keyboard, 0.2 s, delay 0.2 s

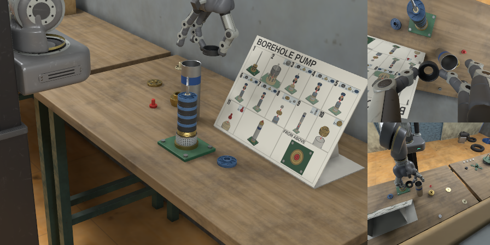R 92 551 1640, -2 100 -2, -75 0 66, 48, tips 0 -37 176, 30 95 176, 0 34 178, -30 94 176. Base. Camera 806, 1 44 90, 100 -2 0

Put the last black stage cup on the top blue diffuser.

> a19 r3 s43 i1 x15
